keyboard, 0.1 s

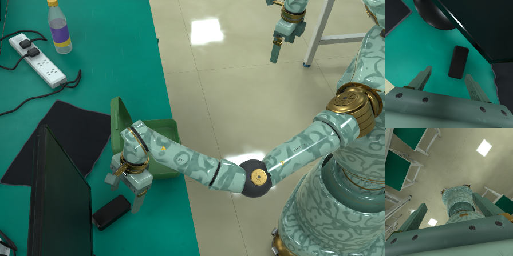R 327 856 1018, 0 100 0, 57 0 82, 110. L -131 988 547, -21 95 -21, -69 1 73, 80. Camera 1089, 4 78 62, 100 -5 0

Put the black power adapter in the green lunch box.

-
